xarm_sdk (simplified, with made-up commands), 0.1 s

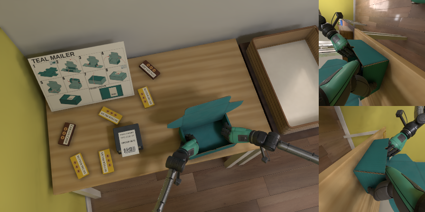R 625 92 841, 68 11 -73, -17 98 -2, 5, tips 16 43 123, 20 62 124, 4 63 124, -12 64 121, -27 65 109. L 572 311 844, 65 22 -73, -11 98 19, 4, tips 16 -38 123, 20 -58 126, 4 -55 124, -12 -52 120, -27 -55 109. Base. Camera 252 442 2121, 37 -2 -93, -5 -100 0
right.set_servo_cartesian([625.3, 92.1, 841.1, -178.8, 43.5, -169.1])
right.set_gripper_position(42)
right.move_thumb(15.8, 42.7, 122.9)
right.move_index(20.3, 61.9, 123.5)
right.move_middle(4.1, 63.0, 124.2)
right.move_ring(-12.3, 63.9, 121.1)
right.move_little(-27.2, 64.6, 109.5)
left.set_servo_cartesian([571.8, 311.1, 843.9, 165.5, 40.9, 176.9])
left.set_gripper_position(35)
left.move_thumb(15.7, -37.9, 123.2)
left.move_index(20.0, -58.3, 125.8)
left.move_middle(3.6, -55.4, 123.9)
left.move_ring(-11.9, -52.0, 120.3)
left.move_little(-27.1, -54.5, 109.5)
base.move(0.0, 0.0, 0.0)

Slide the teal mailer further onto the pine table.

right.set_servo_cartesian([644.0, 101.4, 840.7, -179.4, 43.6, -169.5])
right.set_gripper_position(0)
right.move_thumb(17.8, 65.8, 111.9)
right.move_index(20.9, 56.2, 121.5)
right.move_middle(4.3, 58.8, 122.8)
right.move_ring(-12.0, 61.8, 120.5)
right.move_little(-27.1, 64.1, 109.4)
left.set_servo_cartesian([596.5, 315.7, 844.5, 167.5, 41.9, 178.7])
left.set_gripper_position(0)
left.move_thumb(18.0, -63.4, 111.4)
left.move_index(19.8, -44.0, 120.5)
left.move_middle(3.9, -52.0, 122.3)
left.move_ring(-11.8, -51.1, 119.9)
left.move_little(-27.1, -54.4, 109.5)
base.move(-0.1, 0.0, 0.0)
